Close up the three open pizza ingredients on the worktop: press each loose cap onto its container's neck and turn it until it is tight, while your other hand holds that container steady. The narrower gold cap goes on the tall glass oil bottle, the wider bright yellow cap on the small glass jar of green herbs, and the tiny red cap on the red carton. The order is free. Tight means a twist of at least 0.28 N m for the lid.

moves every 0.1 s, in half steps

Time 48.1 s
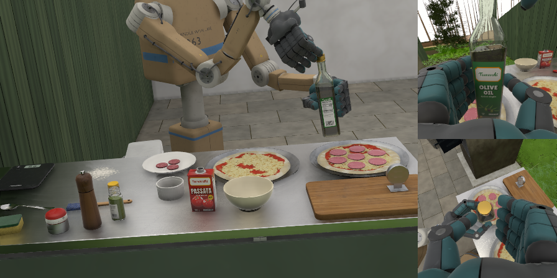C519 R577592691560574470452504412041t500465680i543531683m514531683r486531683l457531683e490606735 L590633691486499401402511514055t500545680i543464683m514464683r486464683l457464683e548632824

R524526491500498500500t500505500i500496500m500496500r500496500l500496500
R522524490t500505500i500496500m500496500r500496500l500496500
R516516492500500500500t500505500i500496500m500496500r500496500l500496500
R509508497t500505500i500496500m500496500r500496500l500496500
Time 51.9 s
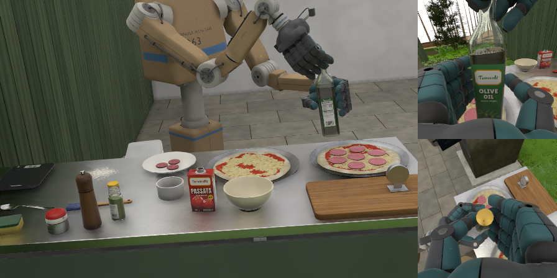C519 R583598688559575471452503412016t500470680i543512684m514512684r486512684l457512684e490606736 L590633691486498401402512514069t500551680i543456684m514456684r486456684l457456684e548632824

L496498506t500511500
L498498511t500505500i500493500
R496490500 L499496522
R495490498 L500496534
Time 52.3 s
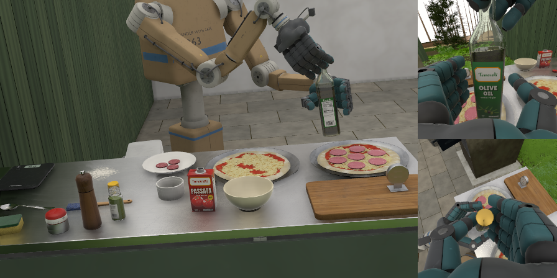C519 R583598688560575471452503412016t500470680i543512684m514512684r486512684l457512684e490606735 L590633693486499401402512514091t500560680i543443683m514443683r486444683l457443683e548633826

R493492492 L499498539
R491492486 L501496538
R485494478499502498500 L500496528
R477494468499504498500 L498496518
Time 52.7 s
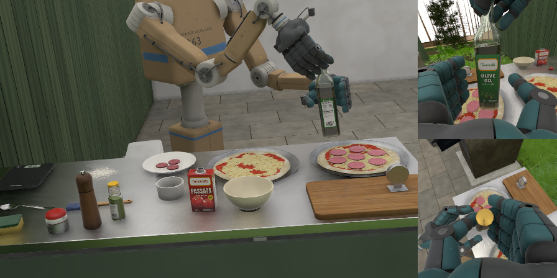C519 R582598685559575470452503412016t500470680i543512684m514512684r486512684l457512684e489605733 L591633701486499401402512514091t500560680i543443683m514443683r486443683l457443683e548635832

R467494452500506500500
R457492441502510499500
R447492432502512499500
R437492428503514501500
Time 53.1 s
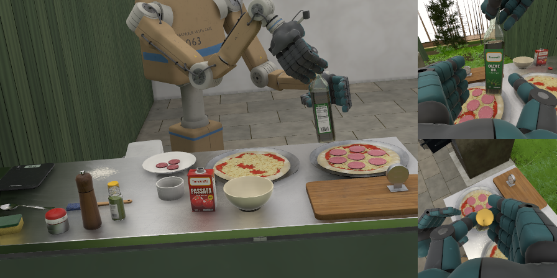C519 R574598672557575467446504416016t500470680i543512684m514512684r486512684l457512684e483605724 L591633702486499401402512514091t500560680i543443683m514443683r486443683l457443683e548635833

R426490421503516501500
R418490413503518501500
R413488411503520501500m500487494r500487494
R410484412503520503500t500524491i500489495m500488495r500488495l500489495
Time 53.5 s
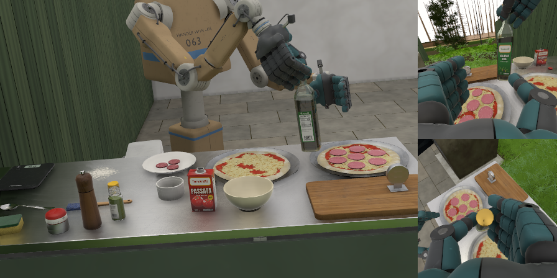C519 R557597653551577461435504424016t500470680i543512684m514512684r486512684l457512684e471602710 L591633702486499401402512514091t500560680i543443683m514443683r486443683l457443683e548635833

R410480414503520503500t500527490i500488495m500487494r500487494l500488495 L497496503
R413472415503518501500
R413470415501518502500
R415470414500518500500
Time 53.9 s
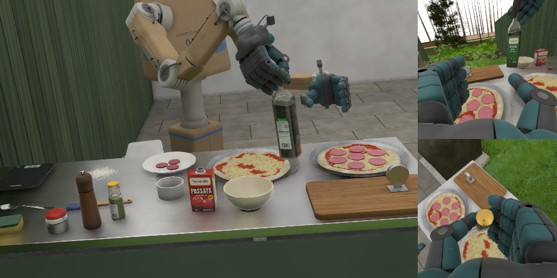C519 R538593633543579456425505434016t500470680i543512684m514512684r486512684l457512684e457595698 L591633702486499401402512514091t500560680i543443683m514443683r486443683l457443683e548635833

R415474414500518500500
R415472414498518501500
R414476419496516501500
R412480420494516500500
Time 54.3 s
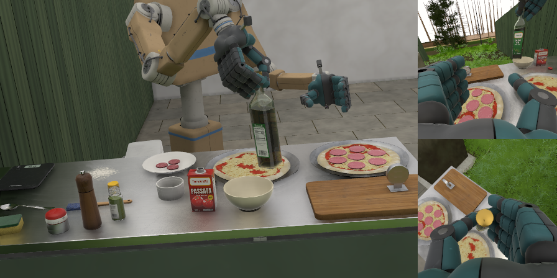C519 R522590616537579452418504443016t500470680i543512684m514512684r486512684l457512684e445587690 L591633702486499401402512514091t500560680i543443683m514443683r486443683l457443683e548635833

R409488423496518500500
R407496428496518501500
R404504438496516501500
R399514446496516501500
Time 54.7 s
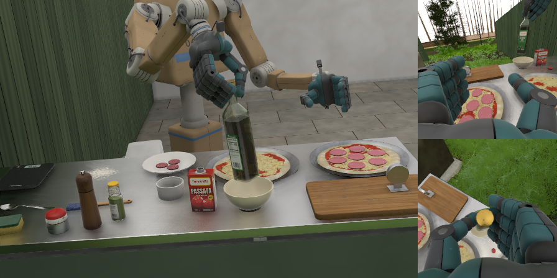C519 R499590596529578445411502455016t500470680i543512684m514512684r486512684l457512684e433582687 L591633702486499401402512514091t500560680i543443683m514443683r486443683l457443683e548635833

R392524457499516503500
R392530468501516502500
R394534478503516501500
R394540486503516501500
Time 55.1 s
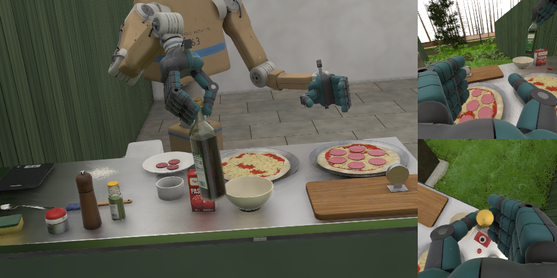C519 R475598587521579443406501466016t500470680i543512684m514512684r486512684l457512684e418582687 L591633702486499401402512514091t500560680i543443683m514443683r486443683l457443683e548635833

R406540494503514503500
R419538500503512503500
R434534505503510501500
R447530507503508501500
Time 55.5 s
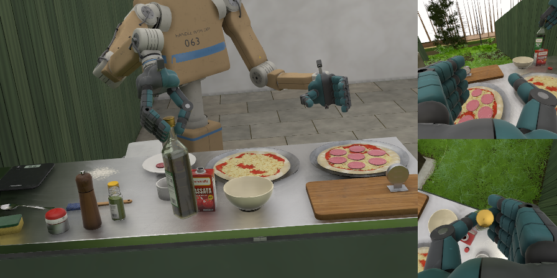C519 R458607585515581444404500473016t500470680i543512684m514512684r486512684l457512684e406584690 L591633702486499401402512514091t500560680i543443683m514443683r486443683l457443683e548635833

R460522508503506501500
R475514507
R488506507
R496502506
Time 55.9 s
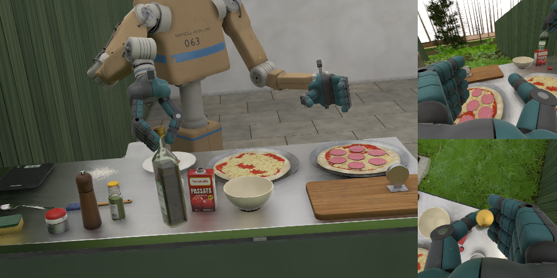C519 R451614586513582444403499477016t500470680i543512684m514512684r486512684l457512684e401586692 L591633702486499401402512514091t500560680i543443683m514443683r486443683l457443683e548635833

hold
hold
R498490507
hold
